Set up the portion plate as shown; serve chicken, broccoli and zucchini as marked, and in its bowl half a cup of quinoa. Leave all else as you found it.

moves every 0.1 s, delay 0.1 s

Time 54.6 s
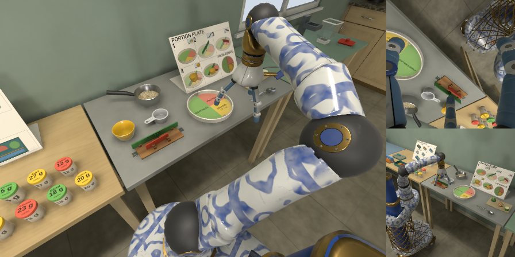C547 R542597370500600500442500419142t500418647i571541647m429541647e555553292 E445548

B500458480
B500455479
B500452479
B500449477
B499448476
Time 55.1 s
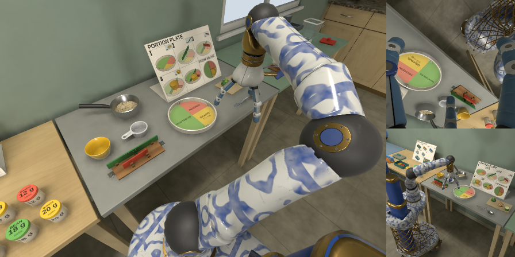C548 R542597370500600500442500419142t500418647i571541647m429541647e555553292 E445548

B499447476
B499446476
B500446475
B500447476
B500448476
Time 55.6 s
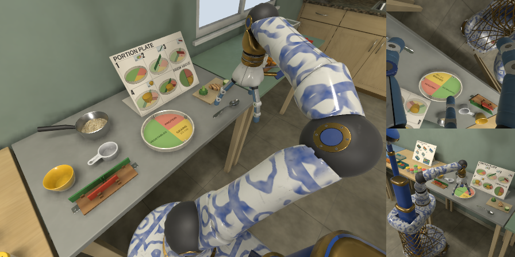C548 R542597370500600500442500419142t500418647i571541647m429541647e554553291 E445548

B499450477
B499452478
B500455480
B500458481
B500462482
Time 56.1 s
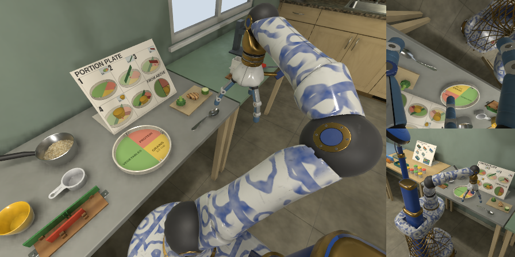C548 R542597370500600500442500419142t500418647i571541647m429541647e554553292 E445548

B500466484
B500470487
B500475489
B500480491
B500486493
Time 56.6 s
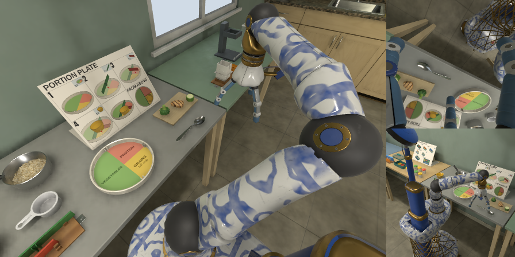C548 R542598370500600500442500419142t500418647i571541647m429541647e554553291 E445548

B500492496
hold
hold
hold
E510500
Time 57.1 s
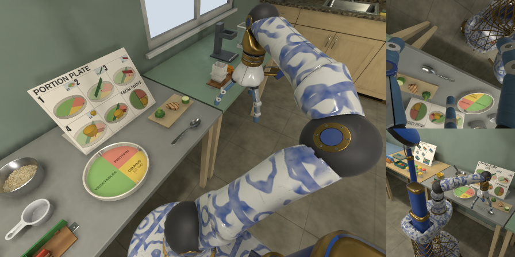C548 R542597370500600500442500419142t500418647i571541647m429541647e555553292 E445548

E535501
E569503
E600504
E617505
E616505
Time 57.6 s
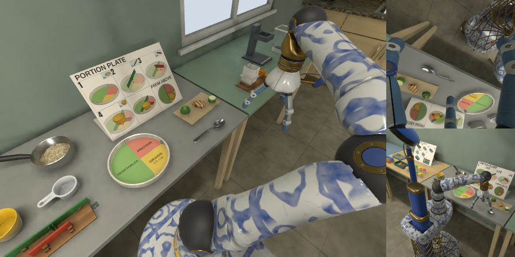C548 R572597357500600500425500434142t500418647i571541647m429541647e567553278 E458548

E595504
E560503
hold
hold
hold
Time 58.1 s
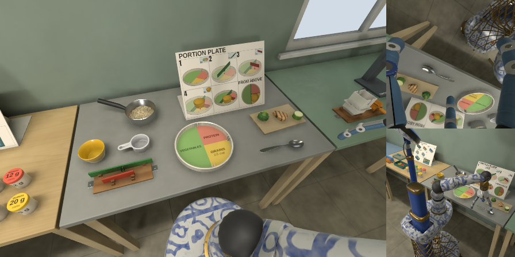C549 R621597313500600500404500474142t500418647i571541647m429541647e581552245 E484549

hold
hold
hold
R490501502500503500500t500503500i498499500m502499500
R478503503500505500500t500508500i493496500m507496500
R467504505500508500500t500512500i490494500m510494500
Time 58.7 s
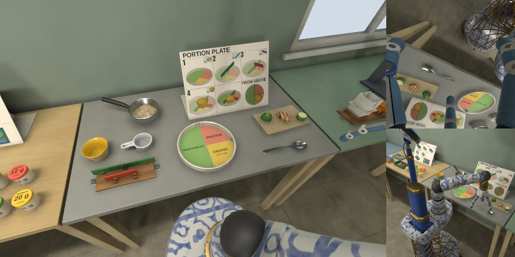C549 R619597312500600500403500477142t500420647i569540647m431540647e580552243 E485549

R460505506500510500500t500510500i491495500m509495500
R452506508500512501500t500508500i491495500m509495500
R446506508500513501500t500506500i491495500m509495500
R444506508501514501500t500505500i491495500m509495500
R443507509501514501500t500506500i491495500m509495500
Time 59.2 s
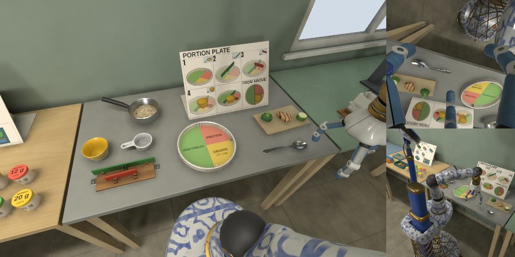C549 R595601316501600500400501497111t500435647i554531647m446531647e569545240 E485549

R444507509500514501500t500507500i491495500m509495500
R444507509500514502500t500507500i491494500m509494500e484493501
R444507509500514502500t500508500i490494500m510494500e487494501
R444507509500514502500t500508500i490494500m510494500e487494504
R443507509500514501500t500508500i490494500m510494500e487493506
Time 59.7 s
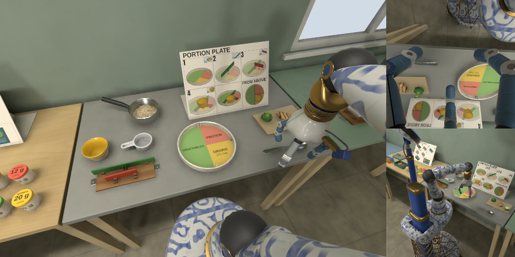C549 R565605321501600500403501523082t500446647i540523647m460523647e558540240 E485549

R443507509501514501500t500508500i489494500m511494500
R444507509501514502500t500510500i489494500m511494500
R444507509500514502500t500512499i489494499m511494499
R444507509500514502500t500512499i489493499m511494499
R443507510501514502500t500512500i495497500m505497500
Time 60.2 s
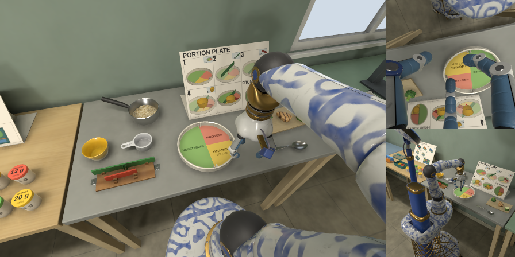C549 R536609325502600499412502547048t500461647i525514647m475514647e550536245 E485549

R444507510501514502500t500511500i496498500m504497500
R444507509500514502500t500511500i497499500m503498500
R443507509500514502500t500503499i493496498m506496498
R443507509501514501500t500511495i482490491m518490491
R443507510501514501500t500503500i500500501m500500501
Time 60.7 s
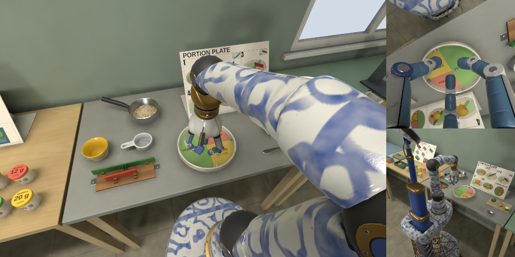C549 R506614330501600499427501568025t500476646i516510646m483509646e540531257 E485549

R443507510501514502500t500508498i493496497m507496497
R443507510500514502500t500496503i509505504m491505504
R443507509500514502500t500498502
R443507509501514502500
R444508509501514501500
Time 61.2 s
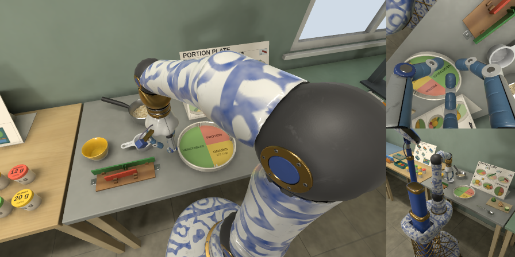C549 R477618335501600499447501585023t500479646i516509646m484509646e527530273 E485549

R447513509501513501500
R453519508501512502500
R465526506501511502500
R477530504501509501500
R487528502501506501500
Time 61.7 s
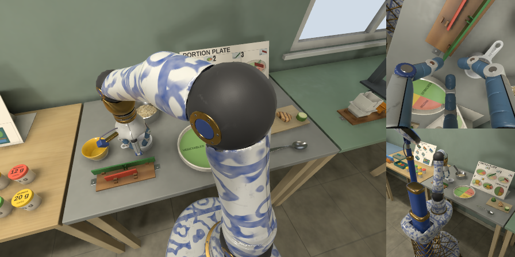C549 R453630339501600500469501595026t500479647i518511646m482510646e509535290 E485549

R494523501500504501500
R499513501
hold
R500499500501500501500
hold
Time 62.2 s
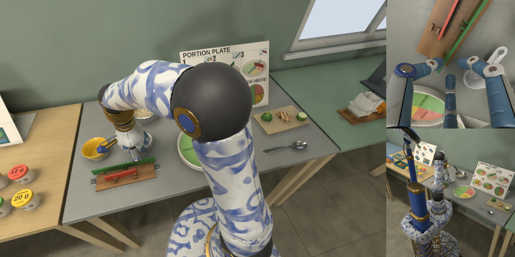C549 R451636339501600500473501596026t500479647i518511646m482510646e507536292 E485549

hold
R500507500500502500500
R499514500500504500500
R498519500500505500500
R499520499500505500500
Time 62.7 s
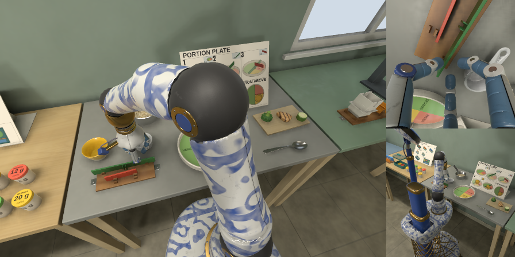C549 R451640339500600500476500597026t500479647i518511646m482510646e506537293 E485549

R499518499
R500514499
R500508500
hold
hold
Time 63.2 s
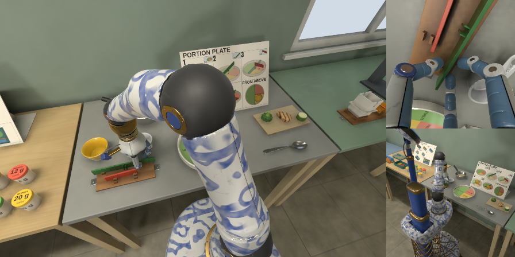C549 R451647339500600500480500598026t500479647i518511646m482510646e503539296 E485549

hold
Rt500505500i496498500m504498500
hold
Rt500505500i496498500m504498500
Rt500505500i496497500m504498500
Rt500505500i496497500m504498500
Rt500505500i496497500m504498500
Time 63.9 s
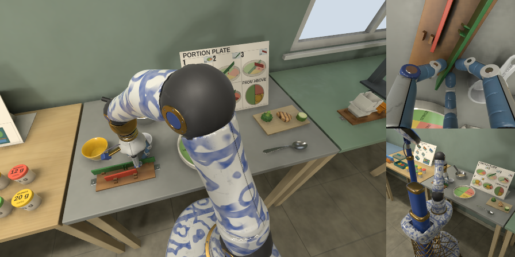C549 R451647339500600500480500598014t500486647i513508647m487508647e503539296 E485549

Rt500506500i496498500m504497500
Rt500500499i495497500m505497500
Ri500500499m505496499
Ri501500499m506496499
Rt500502499i499499499
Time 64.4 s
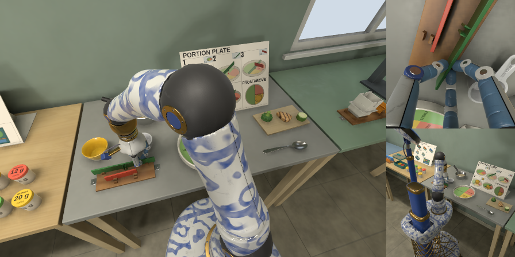C549 R451647339500600500480500598007t500487647i509506647m491506648e503539296 E485549

Rt500511495i487492493m512492492
Rt500520489i476486484m522486482
Rt500526484i471483476m528482473
R500494500m527483475
R500485500
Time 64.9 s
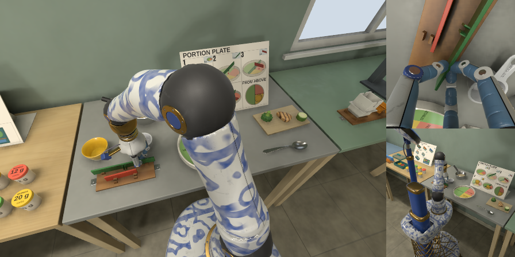C549 R451647339500600500480500598000t500489646i506504645m495504646e503539296 E485549

R503477501500495500500
R507474504500489500500
R514477509500483500500
R523486514500479500500
R531493518500476500500
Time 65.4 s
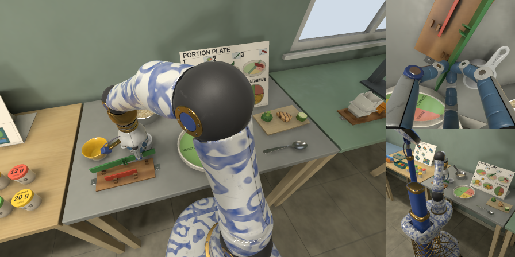C549 R454637341500600500466500594000t500489646i506504645m495504646e508536292 E485549

R535498520500475499500
R537499522500474499500
R537500522500474499500
R538500522500474499500
R538500522500474499500
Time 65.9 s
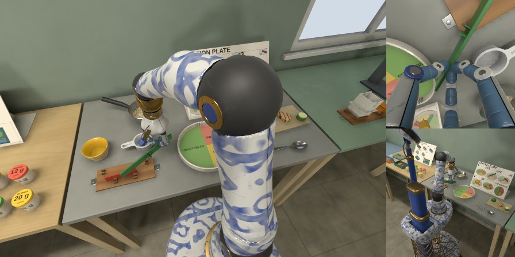C549 R472635351499600500427499569000t500489646i506504645m495504646e515534293 E485549

R538500523500473499500
R537500523500473499500
R537500522500474499500
R538500522501474499500
R537500521501474499500
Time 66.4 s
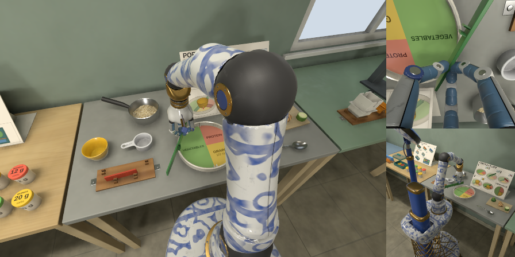C549 R491635363499600499404499527000t500489646i506504645m495504646e521535297 E485549

R534500520500476499500
R529501518500478499500
R523505514500481500500
R516508509501486500500
R509511505501490499500
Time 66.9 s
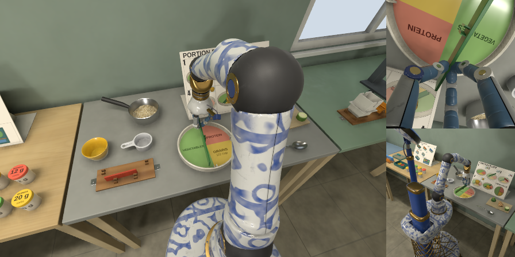C549 R508636373499600499401499485000t500489646i506504645m495504646e525537302 E485549

R503510502500493499500
hold
hold
hold
R500501500
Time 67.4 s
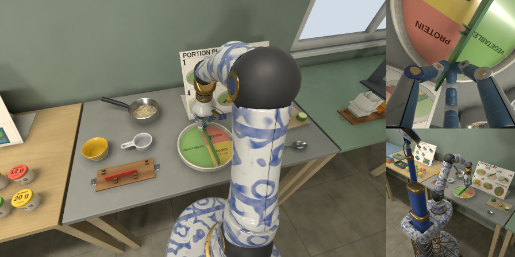C549 R510640375500600500403500474000t500489646i506504645m495504646e526538305 E485549

R500502500499501499500
R500503500498501499500e495502505
R500504501498501499500
R500504501498501499500
R500505500
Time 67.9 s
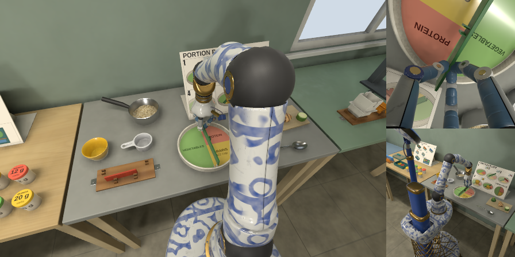C549 R510642375501600498403500476000t500489646i506504645m495504646e524538306 E485549

R500505500
R500505500
R501505500
R501506500
R500506500
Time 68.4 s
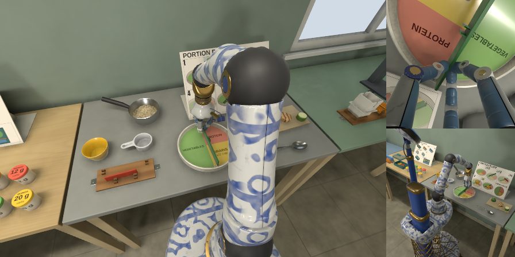C549 R510645375501600497403500476000t500489646i506504645m495504646e524540309 E485549

R500506500
R500505500
R500505500
R500506500
R500500500
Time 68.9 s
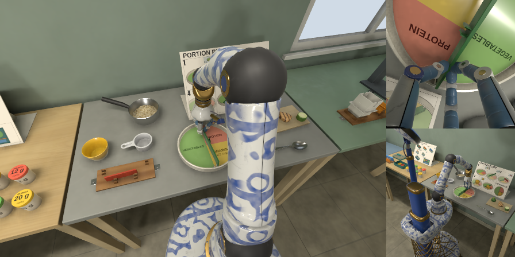C549 R510647375501600497403500476000t500489646i505504645m495504646e524540310 E485549

hold
hold
hold
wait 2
Rt500521487i476485480m524484478
R501501500t500510495i488493493m512492492
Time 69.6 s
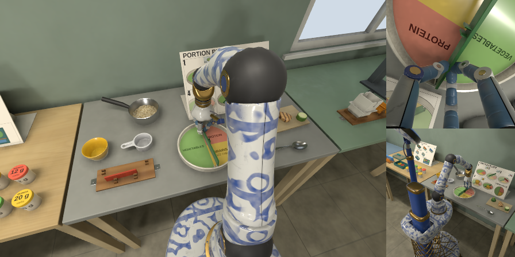C549 R510647375501600497403500476000t500489646i505504645m495505646e524540310 E485549

Rt500499500i500500501m500500501
R500498499i501500500m499500500
R500490499t500499499i501500499m499500499
R499480499500502500500t500499500i502501499m499500499
R495471497500507500500t500497499i503501499m497501499
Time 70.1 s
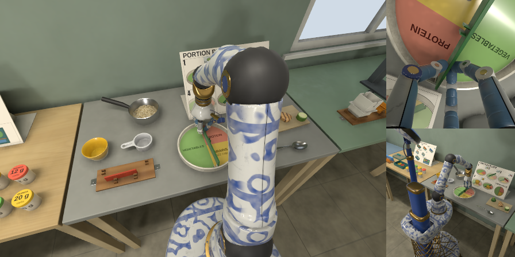C549 R510644375501600497403500476005t500486646i507505645m493506646e524540309 E485549

R490468493501512501500t500490500i509505501m489505500
R481474487501516501500t500488500i511505501m487506500
R473484482500518500500t500493501
R467493479500519500500t500499501i505503501m495502501
R465497477500520500500t500502500
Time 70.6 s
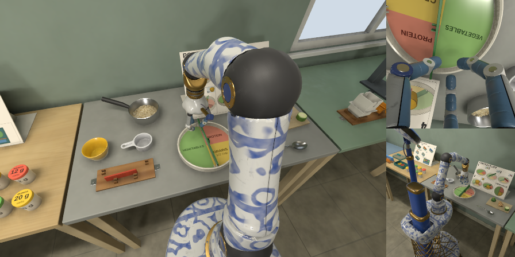C549 R501632369501600498400501502029t500475647i518510646m481512646e523535299 E485549

R465499476500520501500i501501501
R464500476500519501500
R464500476500519501500i501500500
R464500476500519501500
R464500476500519501500
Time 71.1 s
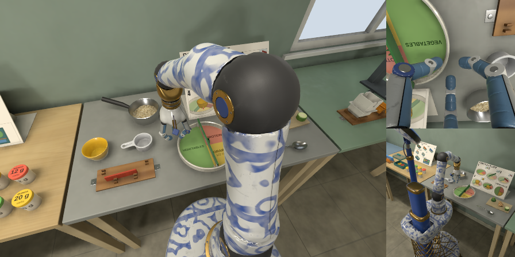C549 R482632356500600499407500537030t500477646i520512647m480512647e519534293 E485549

R464500476500519500500
R464500476500520500500
R464500476500520501500
R464499476500519501500
R464499476500519501500
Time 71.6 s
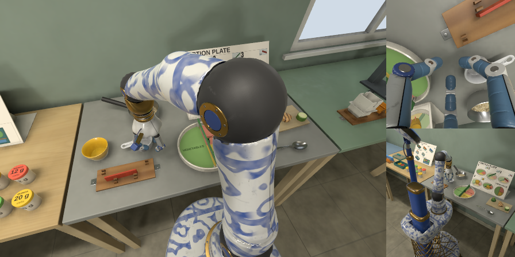C549 R461632342500600499429500570030t500477646i520512647m480512647e513534290 E485549

R464500476500519501500
R464500476500519501500
R465500477500519501500
R468501479500518501500
R474503482500516501500
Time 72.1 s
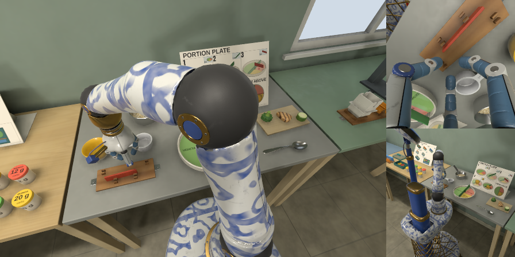C549 R444632330500600500454500589030t500477646i520512647m480512647e508535290 E485549

R481506487500513501500
R489510493500510501500
R495511497500507500500
R499507499
hold
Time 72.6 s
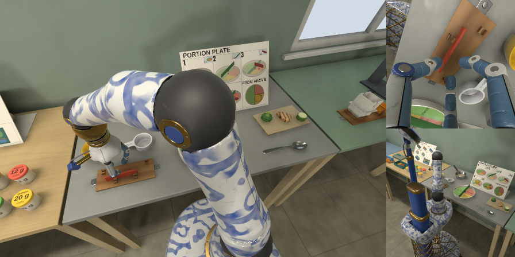C549 R437636325500600500472500596030t500477646i520512647m480512647e502537290 E485549

hold
hold
R499507500
R498514500500499501500
R498519500
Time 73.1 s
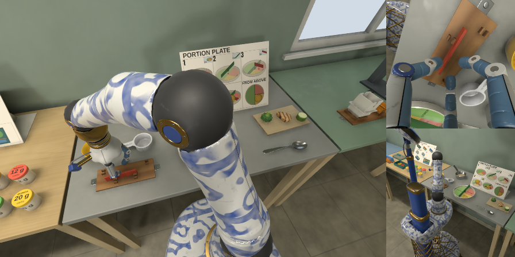C549 R437638325500600500472500596030t500477646i520512647m480512647e501538291 E485549

R499520500500499500500
R499518500
R500515500
R500508500
hold
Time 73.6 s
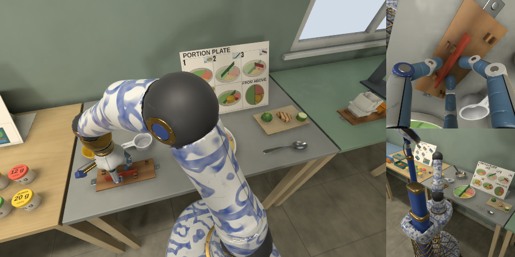C549 R436647325500600500471500596030t500477646i520512647m480512647e497540293 E485549

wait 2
Rt500505500i496498500m505497500
hold
Rt500505500i496497500m505497500
Rt500505500i496497500m505497500
Rt500505500i496497500m505497500
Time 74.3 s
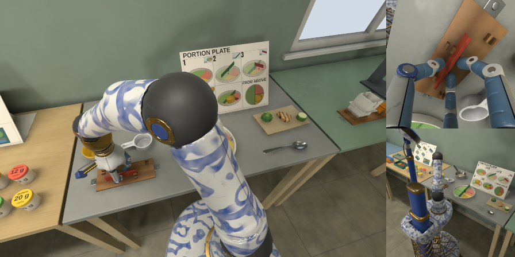C549 R436647325500600500471500596021t500482646i517510647m484509647e497540293 E485549

Rt500505500i495498500m505497499
Rt500505500i495498500m505497499
Rt500505500i495498500m505497500
Rt500499500i495497500m500499500
Ri495496499
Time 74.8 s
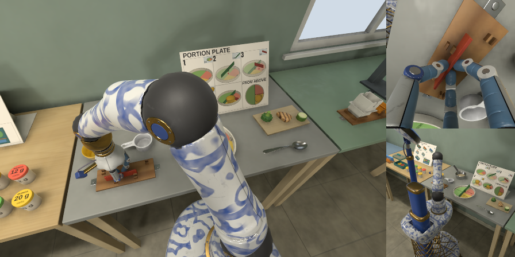C549 R436647325500600500471500596008t500488647i511507647m490506647e497540293 E485549

Rt500499499i494496499m499500499
Rt500506498i495496497m506496497
Rt500514494i486491490m516491491
Rt500521489i478486482m524486483
R501494500t500522486i476485479m524485481
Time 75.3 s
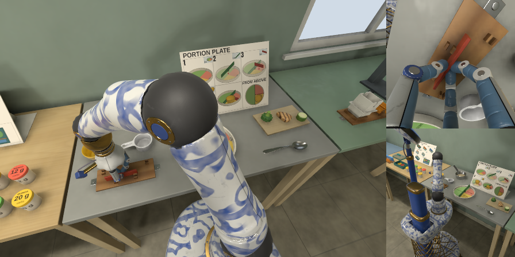C549 R436647325500600500471500596002t500488647i506504646m493505646e497540293 E485549

R501484500t500521487m524486481
R503475501i477485480
R508471504
R517474508
R527483512
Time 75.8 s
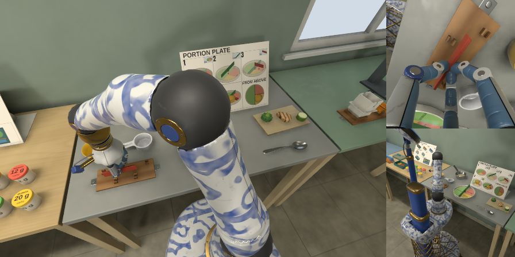C549 R438638326500600500471499596000t500489646i505504646m494504645e502538291 E485549

R536491516
R544497520
R550499522
R552500522
R552500522
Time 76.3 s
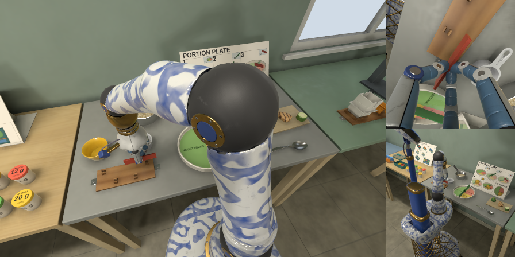C549 R460634336499600500471499596000t500489646i505504646m494504645e515533286 E485549

R552500523
R552500523
R552500522
R552500522
R552500523500501498500
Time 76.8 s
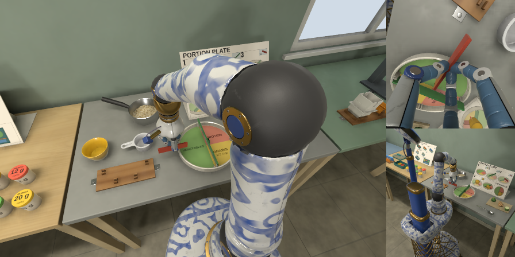C549 R485634347498600500471499596000t500489646i505504646m494504645e521532285 E485549

R552500523
R552500523
R551500522500500499500
R548500521
R542501519
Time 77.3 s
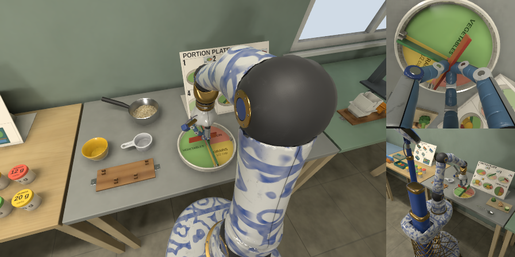C549 R513634359499600500471500596000t500489646i505504646m494504645e525532288 E485549

R535503515
R525507511
R514511506
R506511503
hold
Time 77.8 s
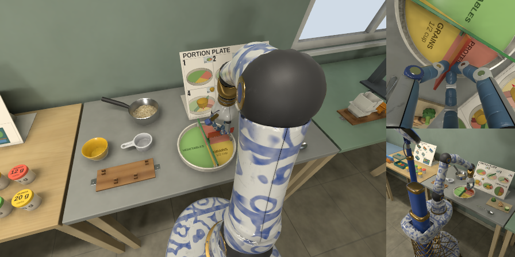C549 R529637366499600500471500596000t500489646i505504646m494504645e527534295 E485549

hold
hold
R500500500
hold
R499501499500501500500
R497502498
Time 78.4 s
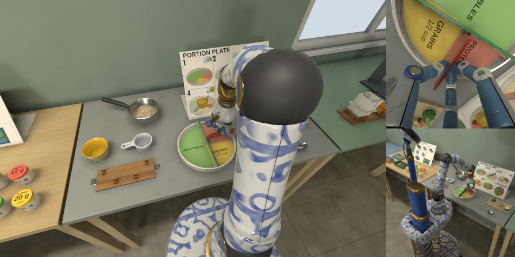C549 R529638366500600500471500596000t500489646i505504646m494504645e527534296 E485549

R496503497500502500500
R496504497
R498504498
R499505500
R500505500
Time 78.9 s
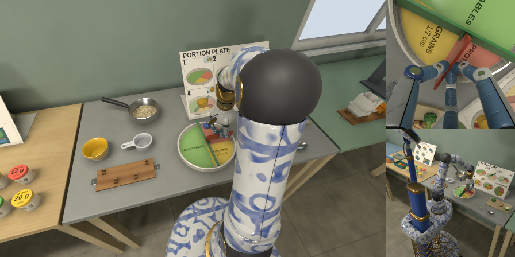C549 R528640365500600500474500596000t500489646i505504646m494504645e526534296 E485549

R500505500
R500506500
R499506500
R499506500
R498507500
